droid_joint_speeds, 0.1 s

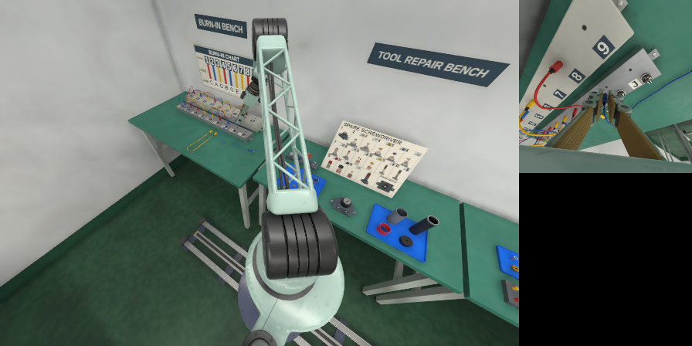R joints 51 66 65 35 54 -112, 779 -685 896, 37 28 -88, -61 79 -1, 12. Torso joints 224. Base. Camera 23 147 1648, 36 -52 -78, -82 -57 0

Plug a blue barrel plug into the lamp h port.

[0.00, 0.03, -0.02, 0.00, -0.01, -0.01, 1.00, 0.000, 0.000, 0.000, 0.00]
